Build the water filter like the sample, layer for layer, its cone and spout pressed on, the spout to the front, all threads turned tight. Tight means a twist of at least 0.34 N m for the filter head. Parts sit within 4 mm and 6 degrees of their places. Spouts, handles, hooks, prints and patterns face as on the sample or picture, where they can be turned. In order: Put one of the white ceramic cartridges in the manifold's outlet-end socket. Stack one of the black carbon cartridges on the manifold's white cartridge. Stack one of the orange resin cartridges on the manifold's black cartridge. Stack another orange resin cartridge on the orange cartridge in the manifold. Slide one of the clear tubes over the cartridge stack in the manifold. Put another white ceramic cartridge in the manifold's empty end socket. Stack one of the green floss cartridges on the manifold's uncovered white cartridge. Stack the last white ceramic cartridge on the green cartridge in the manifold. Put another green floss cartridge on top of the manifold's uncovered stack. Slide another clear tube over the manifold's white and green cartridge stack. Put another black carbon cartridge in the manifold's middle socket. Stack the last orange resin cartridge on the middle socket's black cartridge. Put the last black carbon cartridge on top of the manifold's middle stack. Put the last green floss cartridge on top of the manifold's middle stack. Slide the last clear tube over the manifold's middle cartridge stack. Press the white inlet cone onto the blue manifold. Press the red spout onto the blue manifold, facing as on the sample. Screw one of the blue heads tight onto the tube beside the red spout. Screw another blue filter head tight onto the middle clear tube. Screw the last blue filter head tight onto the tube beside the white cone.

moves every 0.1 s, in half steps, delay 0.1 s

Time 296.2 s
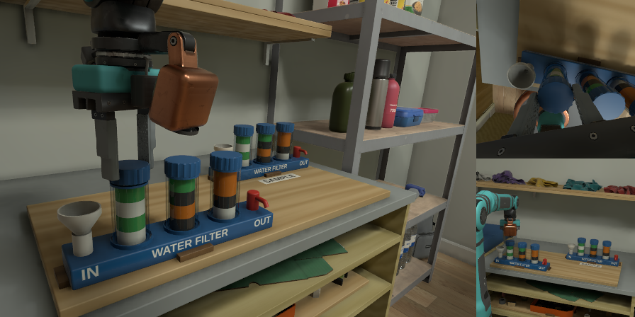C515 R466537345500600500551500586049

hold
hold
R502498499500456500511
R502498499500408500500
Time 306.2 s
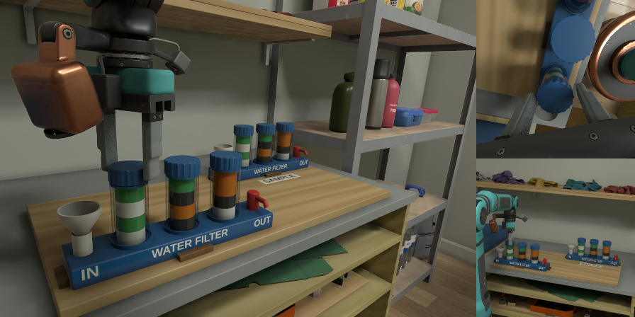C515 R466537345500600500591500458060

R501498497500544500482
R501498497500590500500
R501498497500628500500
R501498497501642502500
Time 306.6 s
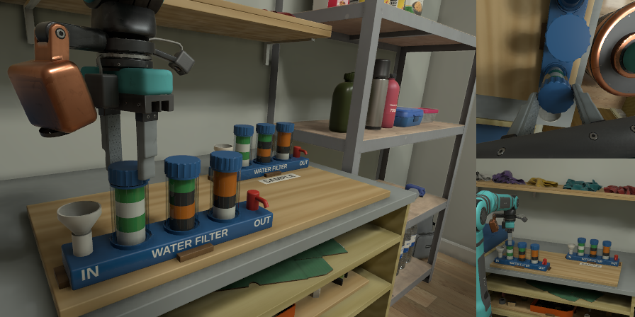C515 R466537345501600500577500436049

R500498497501648501492
R501498498502650501500
R501498498502650501500
R500498498502650500500
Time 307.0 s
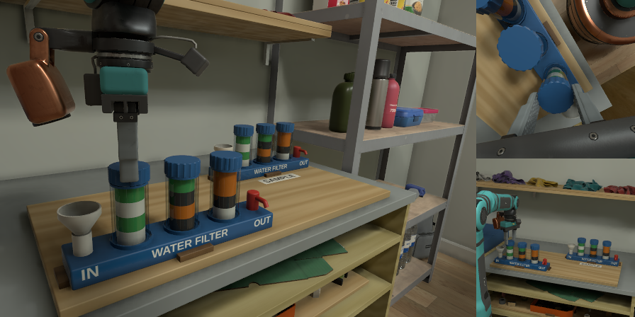C515 R466537345500600499509499400049

R500498498502648500500
R500498498502648500500
R499498498504650498500
R499498498503648498500
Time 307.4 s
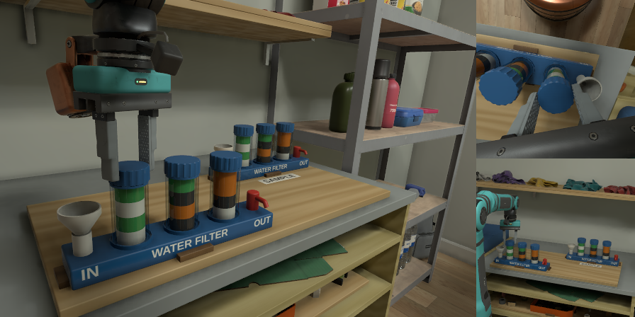C515 R466537344500600499442499418049

R500498500501642499500
R500498500503632499500
R502498501503616499500
R502498500502600498500
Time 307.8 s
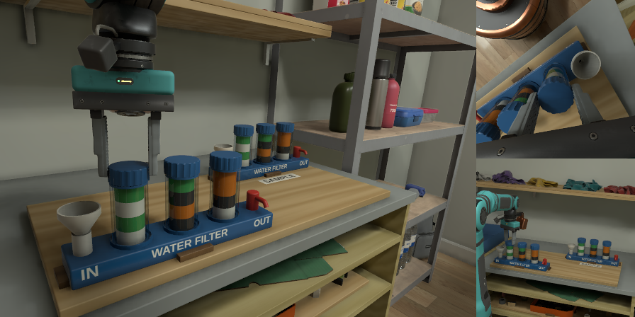C515 R466537344499600499400499490049

R502498500502582498500
R502498500502570498500
R502498500502558498500
R502498499499552498500
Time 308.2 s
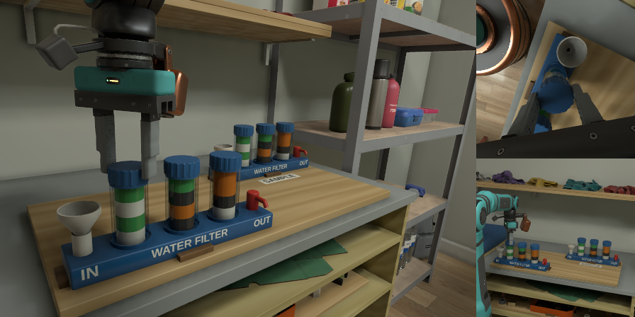C515 R466537344500600500406499535049

R502498499499548498500
R502498499499548498500
R502498499499546498500
R502498499499546498500
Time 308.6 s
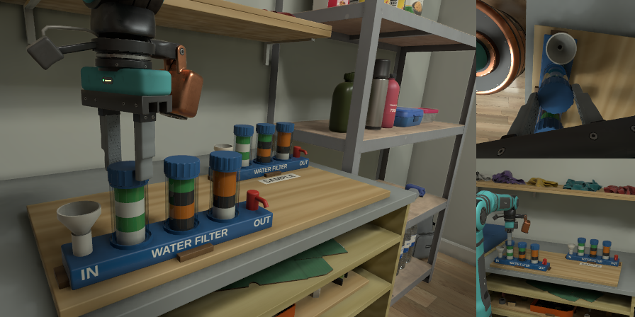C515 R466537344500600500419500559049

R503498500500546500500
R503498500500546500500
R503498500500546500500
R503498500499546499500
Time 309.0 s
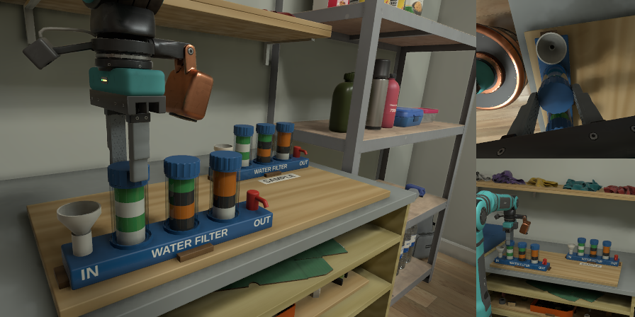C515 R466537345500600501436499577049

R503498500498546499500
R503498499500546500500
R503498499500546500500
R503498499500546500500
